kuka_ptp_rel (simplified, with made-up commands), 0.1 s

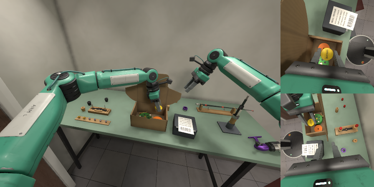R joints 91 29 -69 62 105 -92 -52, 735 -144 236, 1 48 -88, 100 -1 1, 30. L joints 100 21 -97 80 110 -72 -34, 654 7 138, 1 -34 -94, -100 1 -1, 42. Torso joints 515. Base. Camera 135 28 531, 85 16 -51, 19 -98 1

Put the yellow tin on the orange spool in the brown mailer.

L: PTP_REL {A1 -0.55, A2 -0.11, A3 -0.12, A4 -0.26, A5 -0.36, A6 0.34, A7 -0.23}
L: GRIP(37.6)
